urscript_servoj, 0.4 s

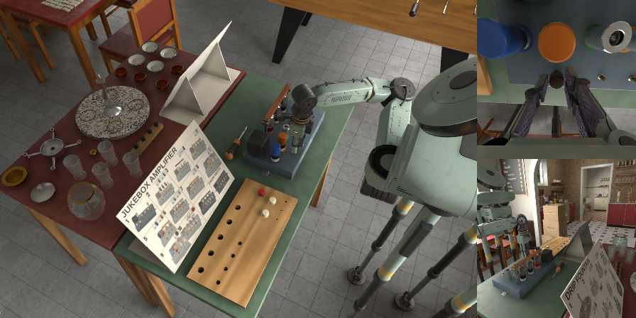R joints 87 97 -72 131 107 -99 -137, 548 -120 77, 0 1 -100, 5 -100 -1, 27. Torso joints 620. Base. Camera 303 780 1189, 29 -53 -79, -89 -46 -2
servoj([1.5161, 1.6853, -1.2525, 2.2828, 1.8696, -1.7257, -2.3868])
rq_move(197)
set_torso([0.620])
set_base([0.000, 0.000, 0.0000])

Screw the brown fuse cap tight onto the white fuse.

servoj([1.5555, 1.8096, -1.3043, 2.2872, 1.9211, -1.6046, -1.5473])
rq_move(233)
